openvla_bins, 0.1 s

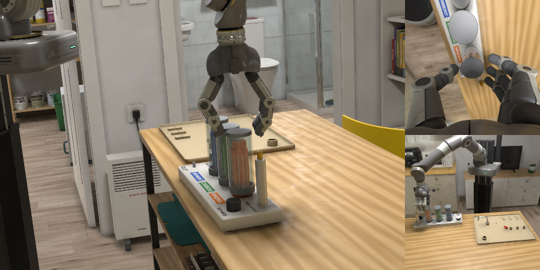R 77 -23 1447, 9 96 25, 100 -10 0, 63, tips 0 -44 175, 30 42 178, 0 43 178, -30 42 178. Base. Camera 534, -7 -97 -25

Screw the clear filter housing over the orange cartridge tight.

128 130 128 125 94 119 103 128 128 128 128 128 128 128 128 128 128 127 128 128 128 128
